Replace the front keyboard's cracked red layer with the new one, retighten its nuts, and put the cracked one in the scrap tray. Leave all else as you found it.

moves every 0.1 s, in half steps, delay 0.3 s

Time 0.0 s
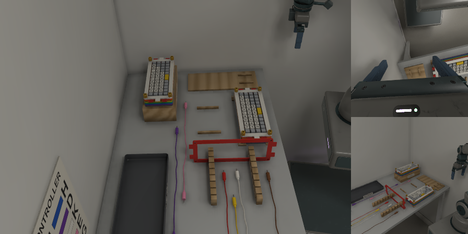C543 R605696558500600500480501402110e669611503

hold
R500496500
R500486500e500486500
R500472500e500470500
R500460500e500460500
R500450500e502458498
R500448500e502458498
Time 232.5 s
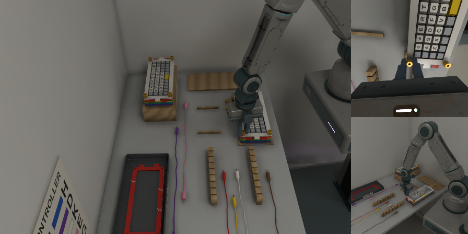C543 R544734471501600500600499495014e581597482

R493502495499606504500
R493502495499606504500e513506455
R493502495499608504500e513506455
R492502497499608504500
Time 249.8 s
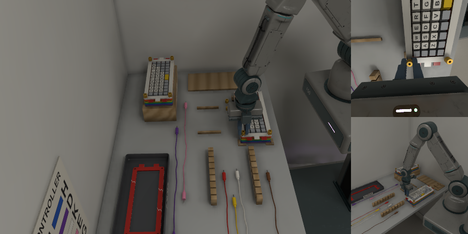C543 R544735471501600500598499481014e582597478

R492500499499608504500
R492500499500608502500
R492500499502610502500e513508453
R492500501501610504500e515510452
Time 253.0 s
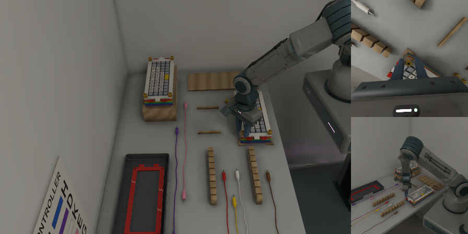C543 R543736470500600501421500562026e593609442

R500500500500394500500
R502500500500394498500
R500498500500394498500
R500500500500394498500
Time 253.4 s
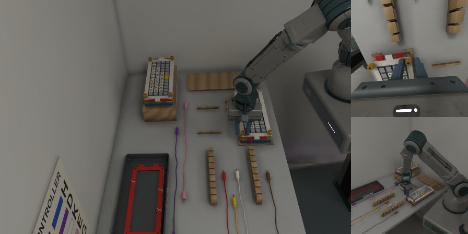C543 R543736470500600500401500488026e590604451

R500500500500396498500
R500500500500396498500
R500498500500394500500e491490533
R500500502500394500500
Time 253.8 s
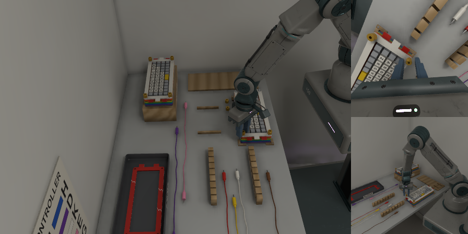C543 R543735470500600500439500421026e587601460

R500500500500394500500
R500500500500394498500
R500500500500394498500
R500500500500396500500
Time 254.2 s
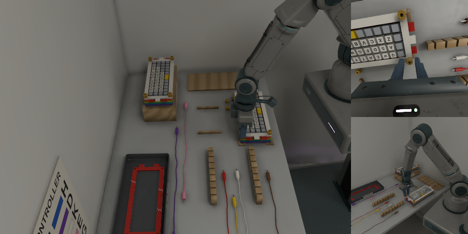C543 R543735470500600500503500400026e585599465

R500500500500396500500
R500500500500394500500
R500500500500394498500
R500500500500396498500
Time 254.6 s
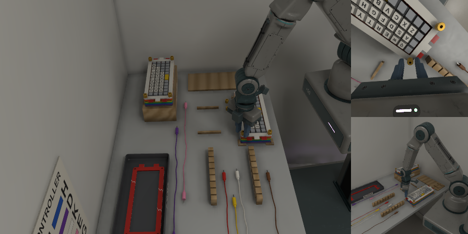C543 R543735470500600500573500431026e583598474

R500500500500396500500
R500500500500394500500e494500527
R502500500500394500500
R500500500500396500500
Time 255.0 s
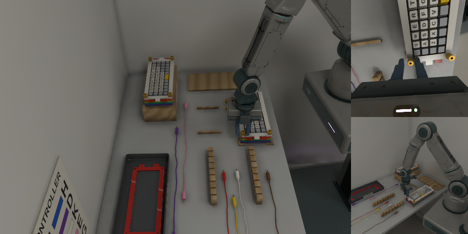C543 R543735470500600500599500513026e580598483

R500500500500396500500
R500498500500394498500
R502500500500394498500
R500500500498396500500e491506535
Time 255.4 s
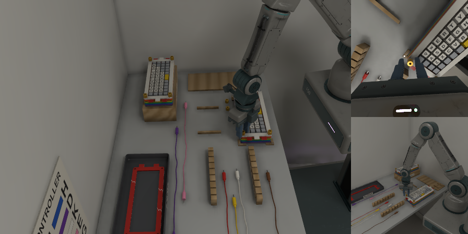C543 R543735470500600500561500579026e578598490

R500500500498396500500
R502500500500402498500
R500500500500438500500
R500500500500478500500
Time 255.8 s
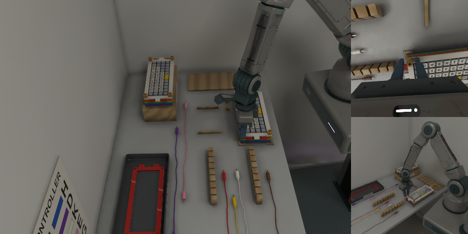C543 R543735470500600500497500600026e576599496

R500500498500496500500
R500500500
hold
hold
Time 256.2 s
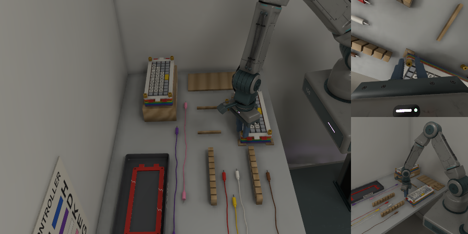C543 R543735470500600500451500587026e575600501

hold
R500502500
hold
hold
hold
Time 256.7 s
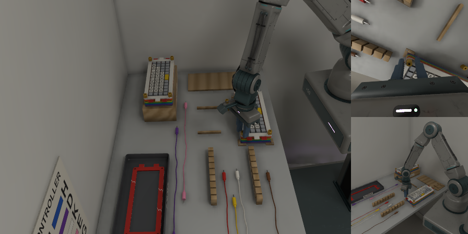C543 R543735470500600500451500587026e575600501

R500500500500500500474
hold
hold
hold
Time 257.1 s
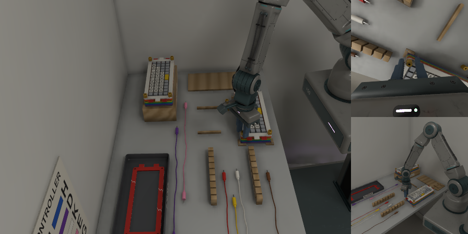C543 R543735470500600500451500587014e575600501

R500500500500514500500
R500500500500536500500
R500500500500562500500
R500500500500588500500
R500500500500604500500
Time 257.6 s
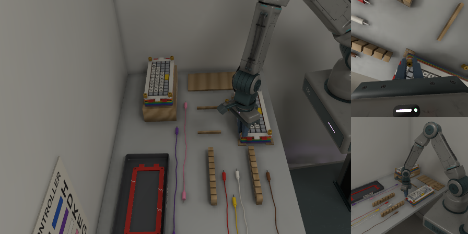C543 R543735470500600500458500591013e575600500

R500500500502610500500
R500500500502610500500
R500500498502610502500
R500500498500608502500e513496453
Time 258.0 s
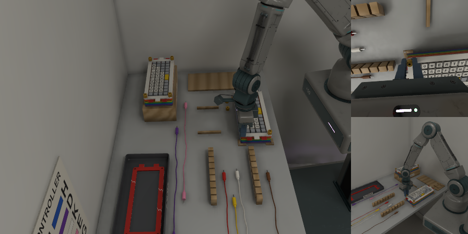C543 R543735470500600499523500597013e577599493

R498500498500608502500
R498500498500610500500
R498500498500610500500
R496500497500610502500
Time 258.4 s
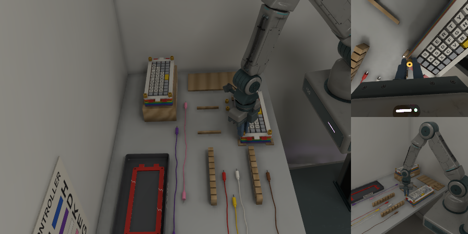C543 R543735471500600500587500550013e579598484

R496500497500610502500
R494500497500610502500
R494500497500610502500
R494500497500610502500
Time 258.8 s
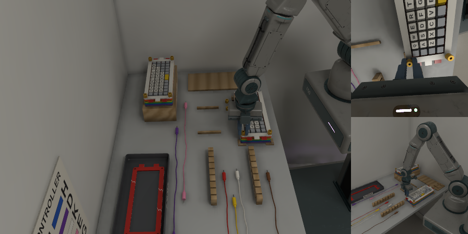C543 R544735471500600500596500471013e582598477

R492500499500610502500
R492500499502608502500
R492500499501608504500e515510452
R492500501501610504500e515512454
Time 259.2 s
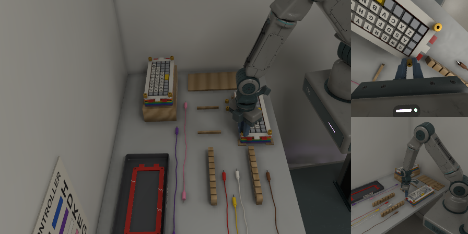C543 R544735470501600500544499410013e584599470

R491500503501610504500e513512455
R491500503499610504500e513514455
R493498503501610504500e515516456
R493498505502610502500
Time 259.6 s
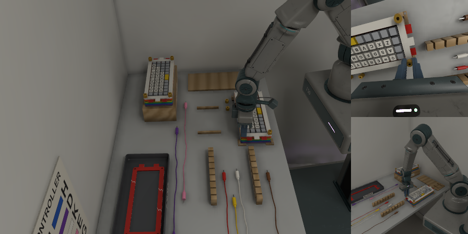C543 R544736470501600500466500406013e586601460

R493498505502610502500
R495498505502610502500
R495498505502610502500
R495498505502610502500e515526454
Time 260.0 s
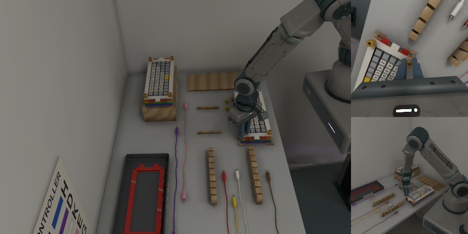C543 R544736470501600499408501461013e589604451

R497498506501612504500
R497498506501612504500
R497498504500610502500
R499498504500610502500e514530460
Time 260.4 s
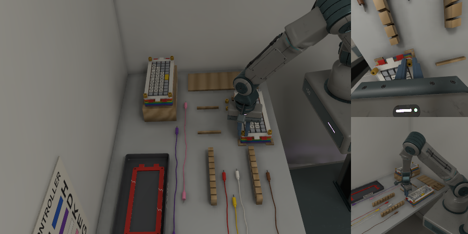C543 R544736470501600499408501540013e592609443

R500498502500612502500
R500498502500588500500
R500498502500544500500
hold
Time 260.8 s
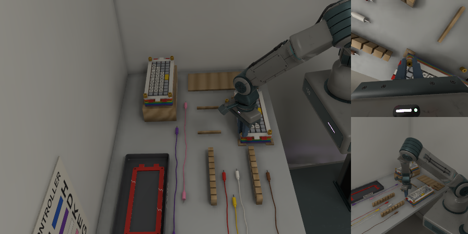C543 R544736470500600499456501590013e594613437

hold
R502500502502502500512
hold
R500500500500500500500
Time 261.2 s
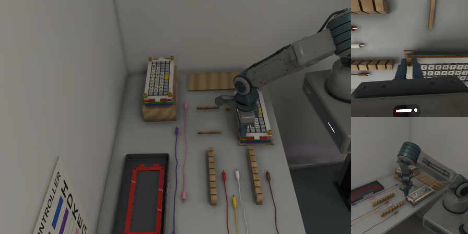C543 R543736470500600499494501600014e595616433

hold
R500500500
hold
hold
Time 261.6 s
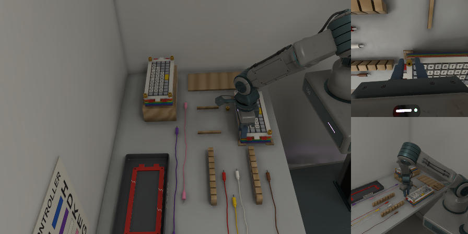C543 R543736470500600500495500600026e595616433

R500488500500480500500
R500476502500458500500
R500468510500432498500
R497468522502412498500e501462536
R491478543502398498500e482464552
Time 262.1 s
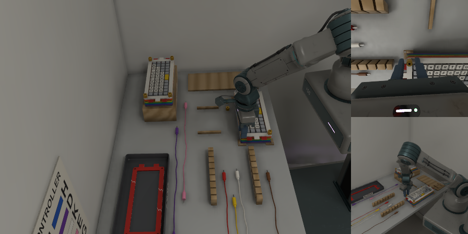C543 R543735470500600500490500599026e596615434

R488492565500394498500e461470569
R484500577500392498500e452474578
R484500579500390498500e456476580
R486500577500390500500e459480581
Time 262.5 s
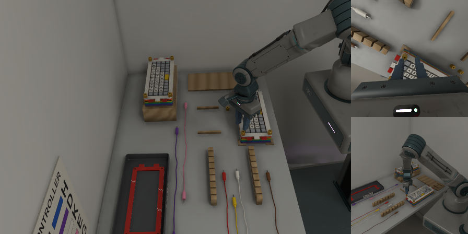C543 R542729477500600500427500569026e592606446

R486500579500392500500e463484583
R484500577502392498500
R485500575502392498500
R485504575500390498500
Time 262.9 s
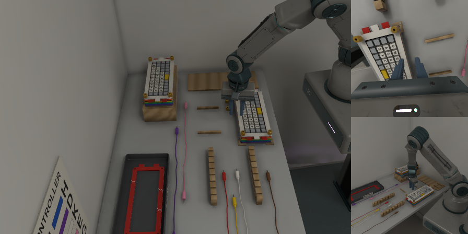C543 R539729493500600499400500495026e583601464

R487510571500392498500
R490530555500396498500
R495550534500404500500
R498554516500426500500
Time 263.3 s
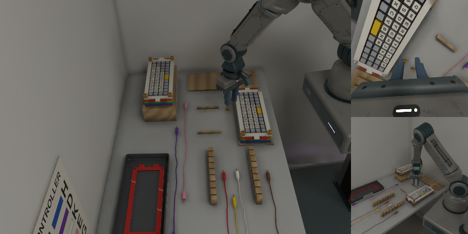C543 R536729508500600500427500431026e579600478

R499544506500450500500
R500526500500474500500
hold
hold
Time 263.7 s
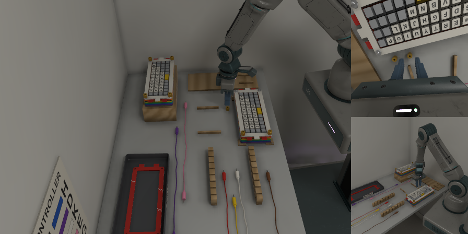C543 R534739516500600500491500400026e571604494

hold
R503510496
R505520497
R504524499
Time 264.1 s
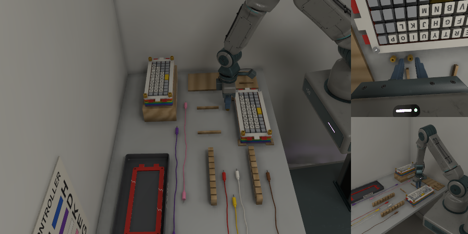C543 R534741516500600500498500400026e570605495

R502520498
R500512500
R500504500
hold
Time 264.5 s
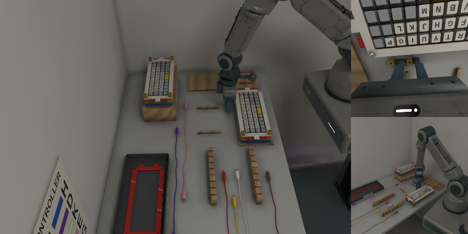C543 R535745516500600500498500400026e568607496

hold
R500500500500500500474
hold
hold
hold
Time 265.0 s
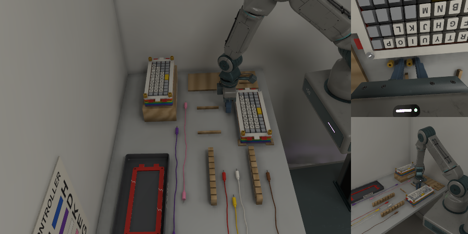C543 R535746515500600500498500400026e567608496

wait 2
R500482500500480500500
R500460500500460500500e525472494
R502436500500436500500e543458496
R504426501500416498500e555448510
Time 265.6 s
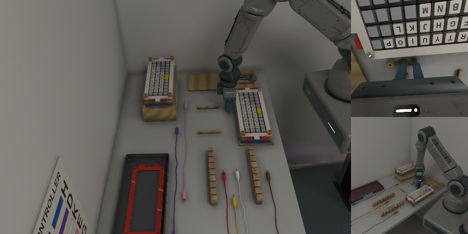C543 R535746515500600500499500400014e568607496

R519436509500404498500e554452528
R535458520500398498500
R549482526500396500500
R556496529500396500500
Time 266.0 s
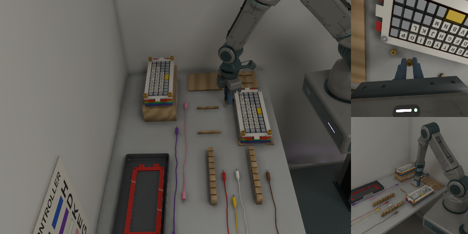C543 R535732516500600500550500413014e579597499

R558500529500398498500
R558500529498398498500
R560500529498396498500
R560500531500396500500
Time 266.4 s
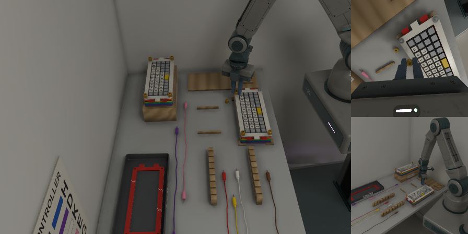C543 R546729522500600500596500472014e587592510

R558500529500396500500
R557502527498398500500e536494540
R545508521498402498500e526500540
R528514514500410500500e519508547
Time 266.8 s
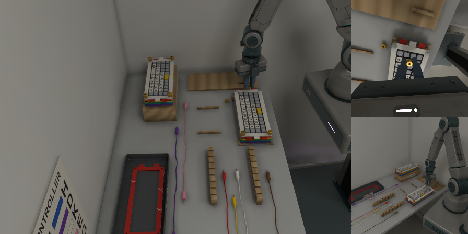C543 R557729527500600500592500538014e593590519

R511514506500430500500e511512548
R504512501500452500500e506512539
R500508500500474500500e503508521
Re501504506
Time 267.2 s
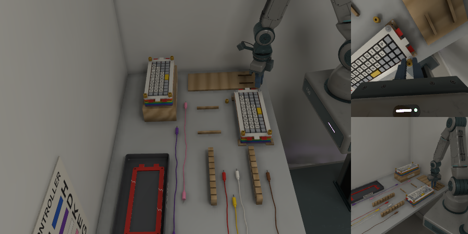C543 R566730532500600500544500590014e599590528

hold
hold
R502504498
R504508499
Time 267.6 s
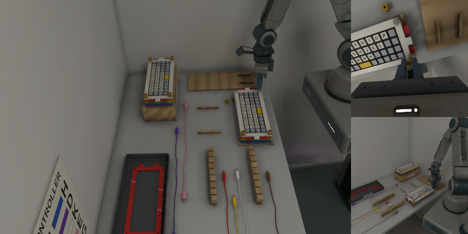C543 R567732533500600500522500598014e600592533

R502508498e495506509
R502508500e496506514
R500508500e493506507
R500508500e492506501
hold
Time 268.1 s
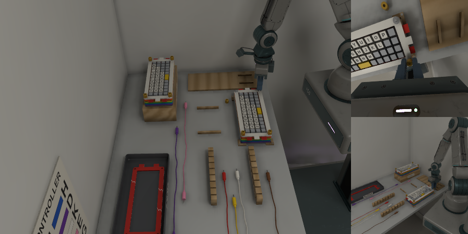C543 R567733532500600500522500598014e599593535

hold
R500502500500506500500
R500502500500518500500
R500502500500552500500
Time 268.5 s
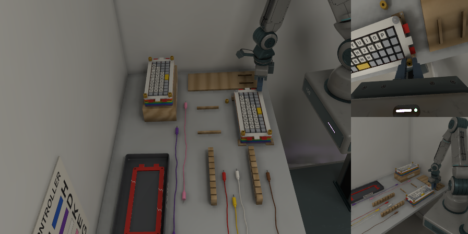C543 R567734532500600500522500598013e598593535

R500502500500586500500
R500502500500604500500
R500502500502608500500
R500502500502608500500
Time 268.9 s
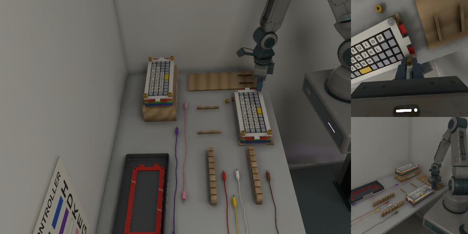C543 R567734532500600500547500588013e597593532

R500502500500606500500
R500502500500606500500
R500502500500608500500
R498502500500608500500
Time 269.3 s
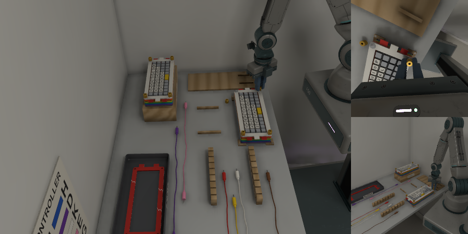C543 R567735532500600500596500530013e594592527

R498502500500608500500
R498502500502608500500
R498502500502608500500
R498502500500606500500
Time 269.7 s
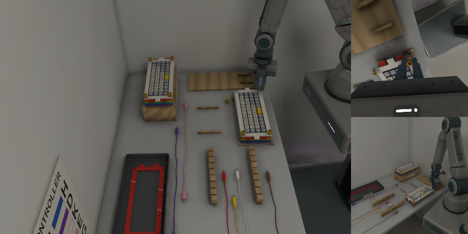C543 R568735532500600500593500462013e592592523

R498502500500606502500e484502471
R498502500502608502500
R498502500502608500500
R498502500500608500500
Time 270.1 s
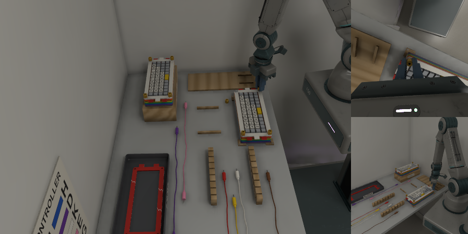C543 R568735532500600499530499405013e589592516

R498502502502608500500
R500502502502608500500
R500502502502608502500
R500502502502606502500
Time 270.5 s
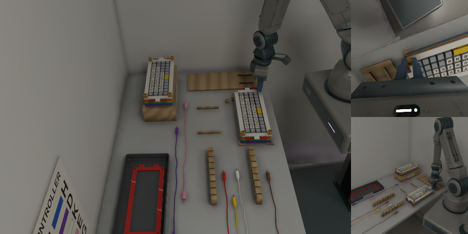C543 R568735532500600499453500412013e585593510

R500502502502606500500
R500502502500608500500
R500502502502608502500
R500502502502608500500
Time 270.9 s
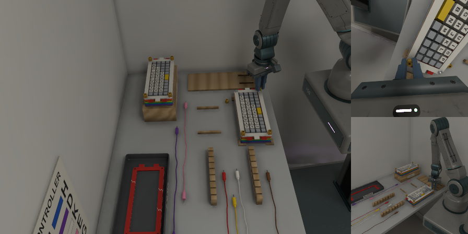C543 R568735531500600500405500470013e582594503

R500502502502608500500
R502502502502608502500
R500502500502606502500
R502502500502606500500
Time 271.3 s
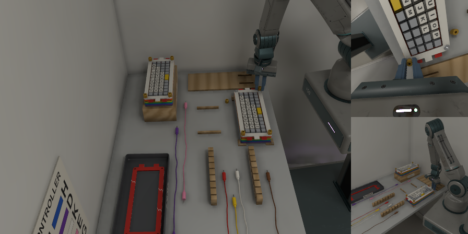C543 R567735531500600500412500547013e579597495

R502500500500608500500
R502500500500608502500
R500500498502606502500
R500500498502606500500
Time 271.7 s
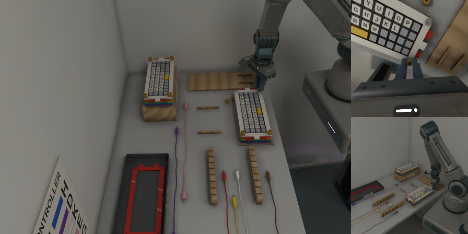C543 R567735531500600500471500596013e575601488

R500500498500600500500
R500500498500564500500
hold
hold
